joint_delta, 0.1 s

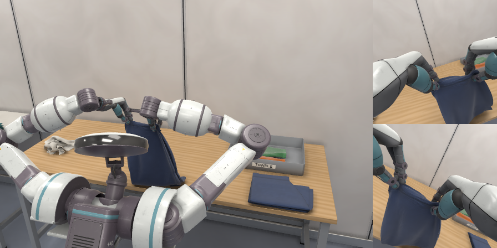R joints 147 35 -72 125 65 -95 89, 640 29 1160, 30 17 -94, 95 1 31, 4, tips 22 47 152, 30 72 154, 6 71 154. L joints -27 113 104 129 78 -72 73, 640 170 1186, 30 -34 -89, -95 0 -32, 1, tips 21 -47 154, 30 -68 156, 6 -69 155. Torso joints 253. Base. Camera -713 -531 1799, 88 26 -40, 27 -96 -2

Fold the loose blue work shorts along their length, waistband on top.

R502501502501503499500496t501512496i500491497m500497499 L502500501501503498500499t501488496i500508497m501504498 B502500500
